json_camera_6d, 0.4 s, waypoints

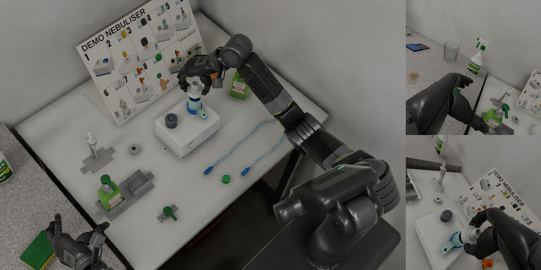R -24 -139 1414, -5 52 85, -95 -30 13, 39, tips 15 18 124, 24 73 125, 6 73 125, -10 42 56, -22 42 51. L -293 211 1134, 7 -40 92, 99 12 -2, 96, tips 15 12 123, 21 -106 124, 4 -106 125, -13 -107 122, -28 -104 102. Base. Camera 1322, 5 -52 -85
{"right": {"position": [-0.024, -0.139, 1.414], "rotation": [-0.322, 0.799, -0.508, -0.946, -0.297, 0.132], "gripper": 0.039, "thumb": [0.015, 0.018, 0.124], "index": [0.024, 0.073, 0.125], "middle": [0.006, 0.073, 0.125], "ring": [-0.010, 0.042, 0.056], "little": [-0.022, 0.042, 0.051]}, "left": {"position": [-0.293, 0.211, 1.134], "rotation": [0.105, -0.910, -0.401, 0.992, 0.124, -0.021], "gripper": 0.096, "thumb": [0.015, 0.012, 0.123], "index": [0.021, -0.106, 0.124], "middle": [0.004, -0.106, 0.125], "ring": [-0.013, -0.107, 0.122], "little": [-0.028, -0.104, 0.102]}, "base": [0.000, 0.000, 0.000]}

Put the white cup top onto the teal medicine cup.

{"right": {"position": [-0.024, -0.134, 1.417], "rotation": [-0.324, 0.827, -0.461, -0.945, -0.304, 0.119], "gripper": 0.025, "thumb": [0.018, 0.047, 0.117], "index": [0.022, 0.058, 0.121], "middle": [0.006, 0.058, 0.120], "ring": [-0.011, 0.042, 0.056], "little": [-0.021, 0.042, 0.051]}, "left": {"position": [-0.293, 0.211, 1.134], "rotation": [0.106, -0.910, -0.402, 0.992, 0.124, -0.021], "gripper": 0.096, "thumb": [0.015, 0.012, 0.123], "index": [0.021, -0.106, 0.124], "middle": [0.004, -0.106, 0.125], "ring": [-0.013, -0.107, 0.122], "little": [-0.028, -0.104, 0.102]}, "base": [0.000, 0.000, 0.000]}
